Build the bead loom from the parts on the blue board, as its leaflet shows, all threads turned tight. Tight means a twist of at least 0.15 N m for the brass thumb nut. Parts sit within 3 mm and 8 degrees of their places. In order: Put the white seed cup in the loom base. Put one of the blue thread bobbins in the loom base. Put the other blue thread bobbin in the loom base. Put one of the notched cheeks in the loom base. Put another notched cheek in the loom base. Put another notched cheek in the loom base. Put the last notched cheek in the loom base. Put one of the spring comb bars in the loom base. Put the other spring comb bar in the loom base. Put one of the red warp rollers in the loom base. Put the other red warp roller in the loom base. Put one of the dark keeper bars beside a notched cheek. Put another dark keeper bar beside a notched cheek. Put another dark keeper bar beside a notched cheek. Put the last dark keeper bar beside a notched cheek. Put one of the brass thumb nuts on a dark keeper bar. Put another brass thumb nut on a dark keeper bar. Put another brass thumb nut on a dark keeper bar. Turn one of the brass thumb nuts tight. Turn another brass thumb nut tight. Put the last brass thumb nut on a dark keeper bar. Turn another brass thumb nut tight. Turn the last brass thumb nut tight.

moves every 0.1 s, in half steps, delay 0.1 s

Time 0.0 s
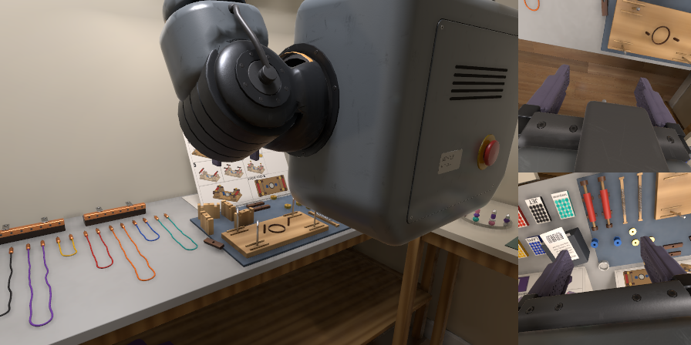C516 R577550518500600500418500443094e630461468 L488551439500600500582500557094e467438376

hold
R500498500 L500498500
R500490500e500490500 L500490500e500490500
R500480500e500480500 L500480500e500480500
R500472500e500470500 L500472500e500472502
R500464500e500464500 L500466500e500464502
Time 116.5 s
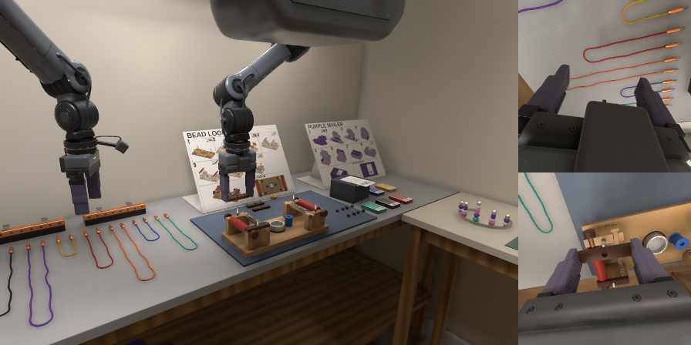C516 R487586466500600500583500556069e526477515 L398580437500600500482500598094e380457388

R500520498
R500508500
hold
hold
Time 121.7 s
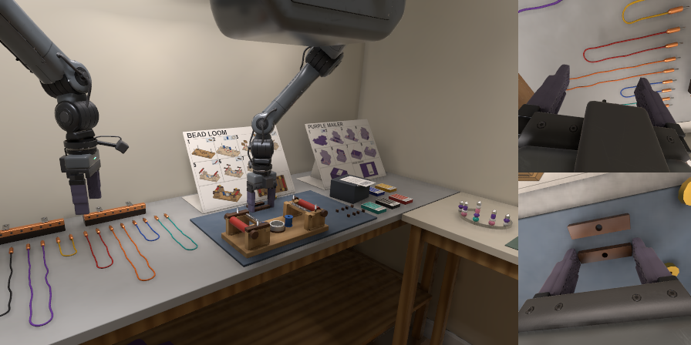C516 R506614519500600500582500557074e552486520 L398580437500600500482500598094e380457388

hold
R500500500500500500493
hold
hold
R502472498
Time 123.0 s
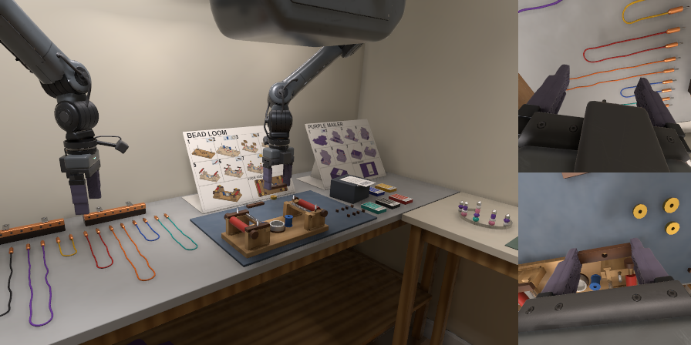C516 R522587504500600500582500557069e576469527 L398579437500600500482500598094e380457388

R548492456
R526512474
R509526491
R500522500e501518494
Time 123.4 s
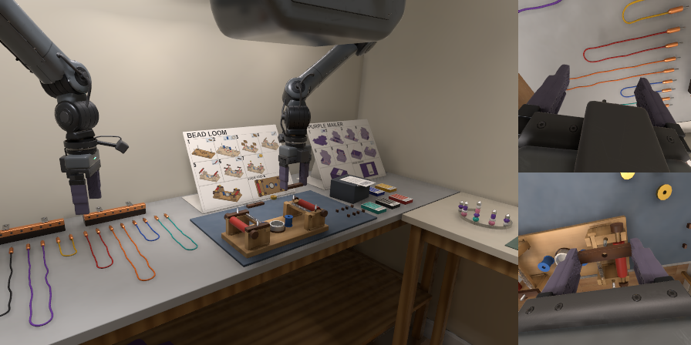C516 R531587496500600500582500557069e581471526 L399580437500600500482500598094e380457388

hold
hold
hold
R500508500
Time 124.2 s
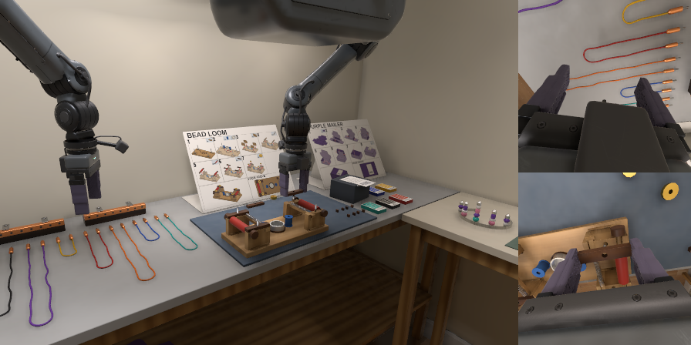C516 R531592496500600500582500557069e580474525 L398580437500600500482500598094e380457388

R500526500
R500522500
R500514500
R500508500
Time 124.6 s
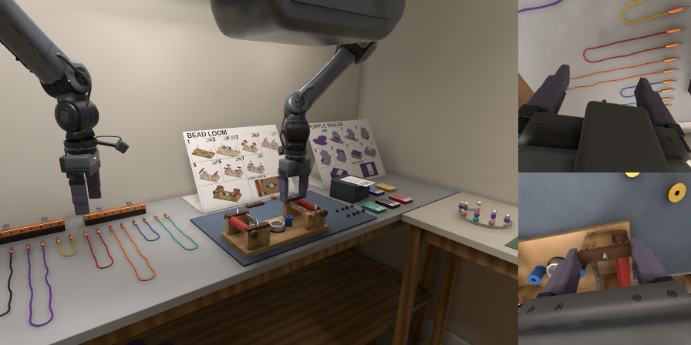C516 R531597496500600500582500557069e579476524 L398580437500600500482500598094e380457388

hold
hold
R500500500500500500510
hold
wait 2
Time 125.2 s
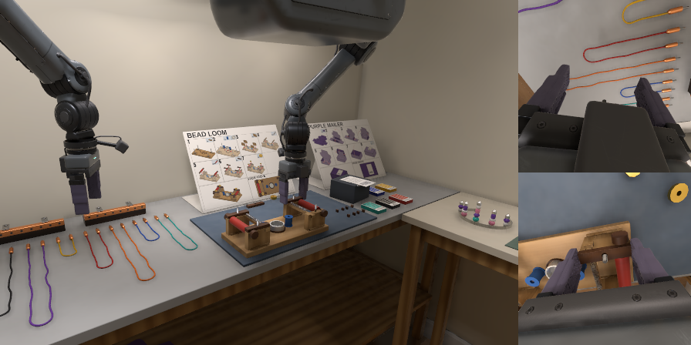C516 R531597496500600500582500557069e579477524 L398580437500600500482500598094e380457388

hold
hold
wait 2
R500482500
R498468502500504500493
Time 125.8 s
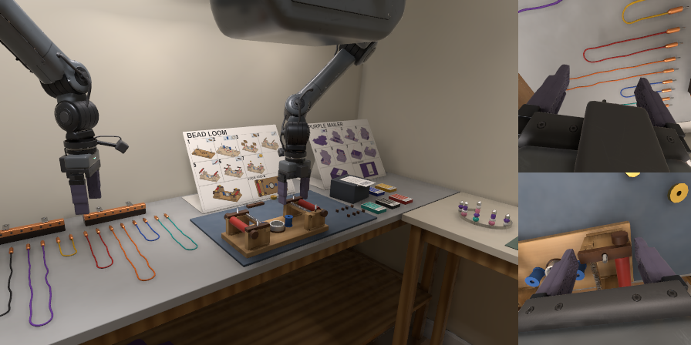C516 R531597496500600500582500557079e580476525 L398580437500600500482500598094e380457388

R491470511500514500500
R480480518500524500500
R474490526500530500500
R471496527500534500493
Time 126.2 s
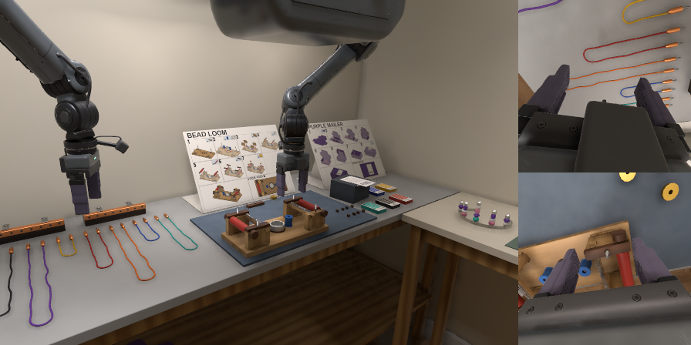C516 R528591499500600500589500545072e580474525 L398580437500600500482500598094e380457388

R471500527500536500500
R471502527500536500493
R474502526500536500500e480504502
R476504526500536500493e482502502
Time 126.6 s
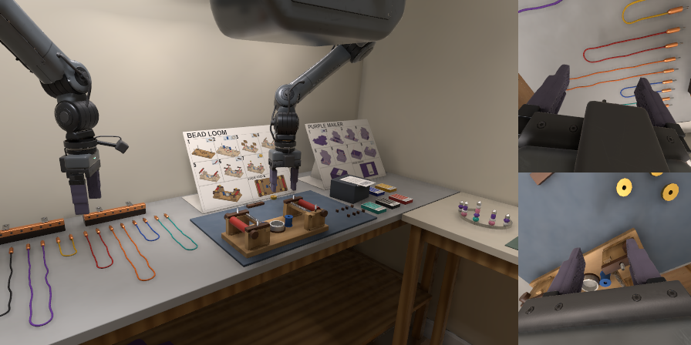C516 R521591505500600500598500519058e576475526 L398580437500600500482500598094e380457388

R476506526500536500500
R476508526500536500493
R474508524500536500500
R476508524500536500493
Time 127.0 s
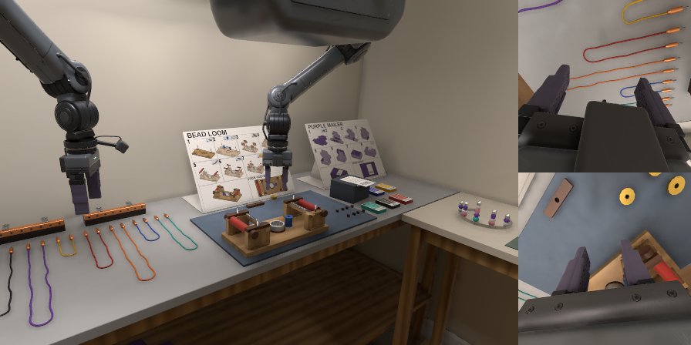C516 R516592510500600500600500491044e573477525 L398580437500600500482500598094e380457388

R478510522500536500500
R478512522500536500497
R476514524500536500500
R476514524502536500500
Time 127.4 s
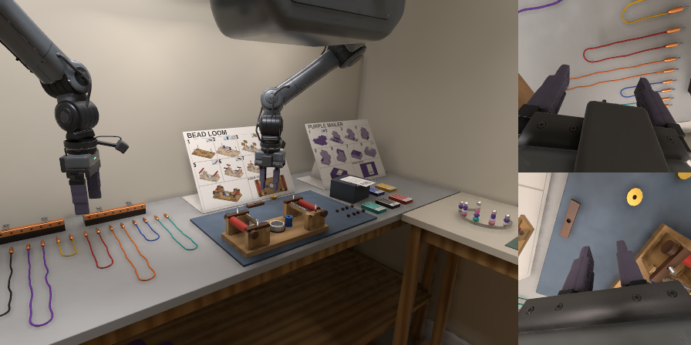C516 R511595516500600499593500464034e569481524 L398580437500600500482500598094e380457388

R476516522502536500500
R478520522500536500500
R478520522500536500500
R478522522500536500500
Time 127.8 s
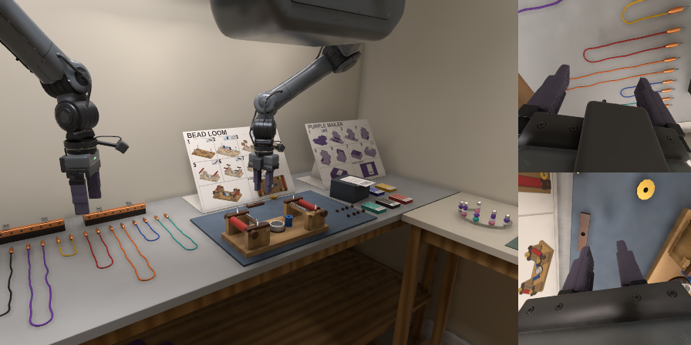C516 R505599521500600500579500439034e564485522 L398580437500600500482500598094e380457388

R480526522500534500500
R480528520500532500500
R485524515500526500500e475514492
R489518509500518500500
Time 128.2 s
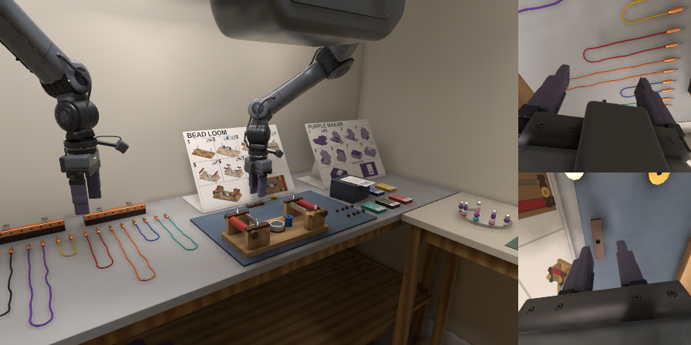C516 R501604525500600499562500421034e558489520 L398580437500600500482500598094e380457388

R495508506
hold
R500500502
hold
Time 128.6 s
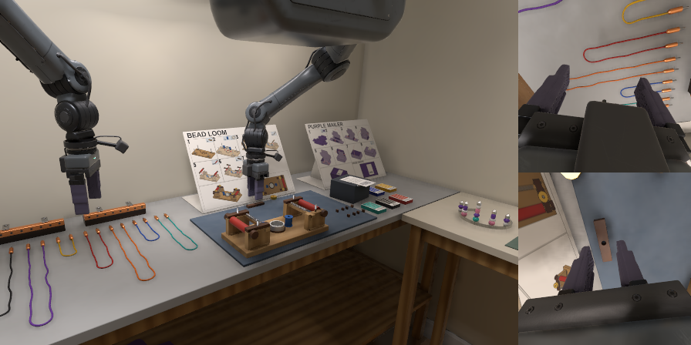C516 R500606526500600500557500418034e557490519 L398580437500600500482500598094e380457388

R500504500
R500524500
R500542500500500500493
R498534498
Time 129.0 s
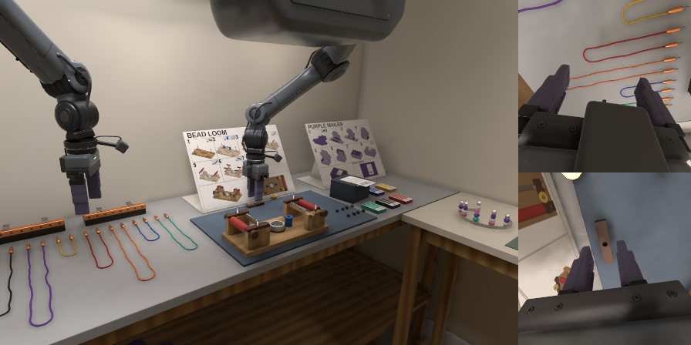C516 R500610526500600499557499418034e555493517 L398580437500600500482500598094e380457388

R500518500
hold
R500502500
R500500500500500500493
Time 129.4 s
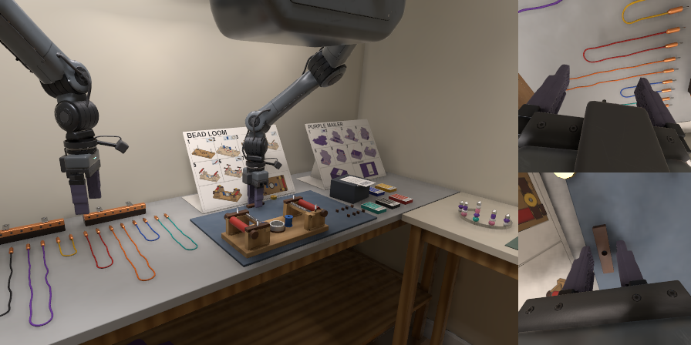C516 R500614526500600500557500418027e554494516 L398580437500600500482500598094e380457388

R500500500
R500500500500500500493
hold
R500500500500500500494
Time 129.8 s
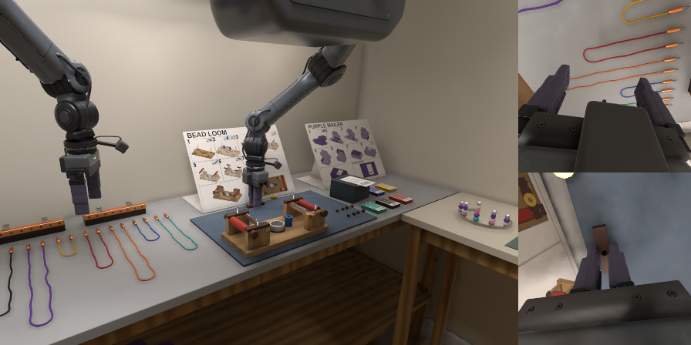C516 R500614526500600500557500418016e554494516 L398580437500600500482500598094e380457388

hold
R500500500500500500494
R500496500
R502476498
R505452494
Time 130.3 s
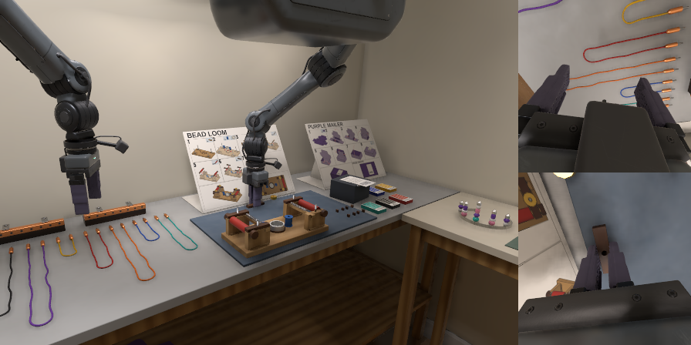C516 R500613526500600500557500418015e556493517 L398580437500600500482500598094e380457388

R520434480
R536430459
R549438444e569464518
R556448435
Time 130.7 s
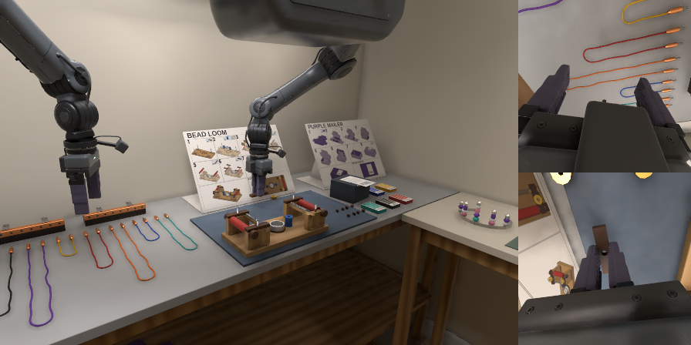C516 R506598520500600500557500418015e568485522 L398580437500600500482500598094e380457388

R561456431
R561464427
R563470425
R563474425
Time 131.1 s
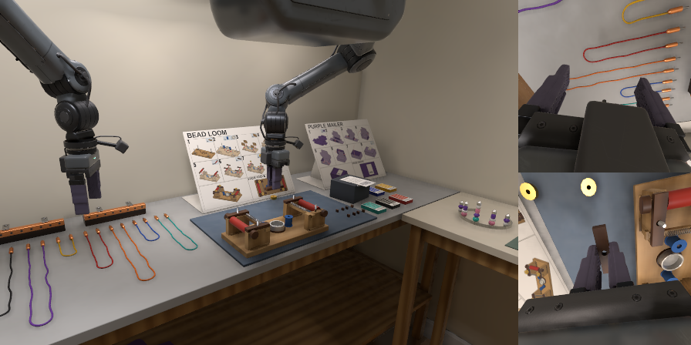C516 R519589504500600500557500418015e583482521 L398580437500600500482500598094e380457388

R565480426
R565484426e547492488
R565488424e545494486
R563492427e546498482
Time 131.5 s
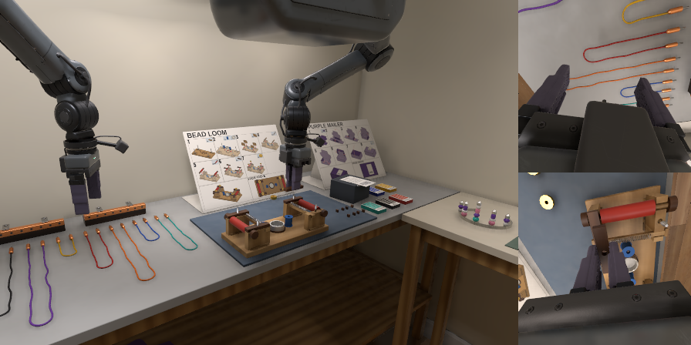C516 R533584488500600500557500418015e594481519 L398579437500600500482500598094e380457388

R556500437e540502482
R543506450e530504485
R523518472
R507526491
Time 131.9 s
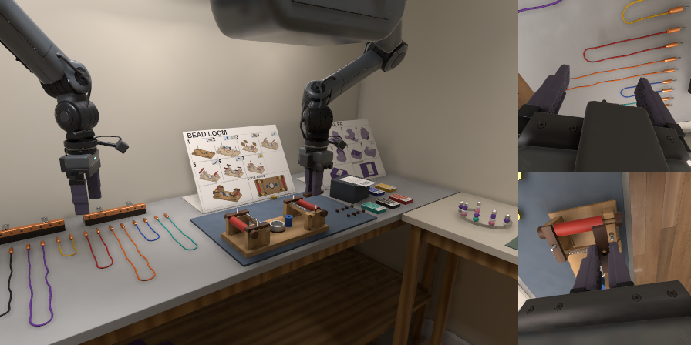C516 R544585475500600500557500418015e600482515 L398580437500600500482500598094e380457388

R500520500
hold
hold
hold
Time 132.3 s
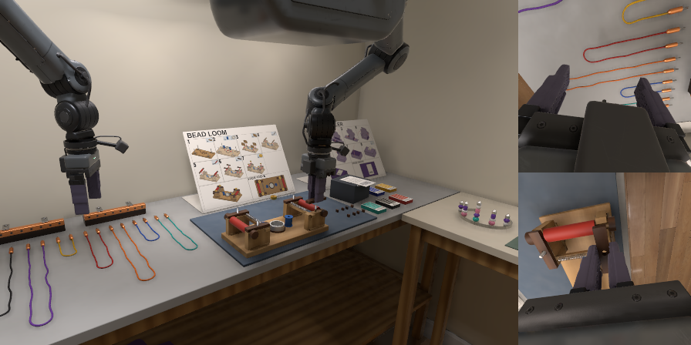C516 R545588475500600500557500418015e600483515 L398580437500600500482500598094e380457388

R500508500
R500514500
R500516500
R500516500
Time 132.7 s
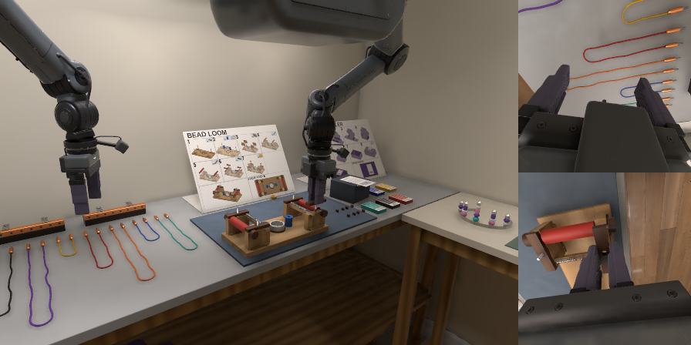C516 R545591475500600500557500418015e600484514 L398580437500600500482500598094e380457388

R500520500
R500526500
R500522500
R500514500
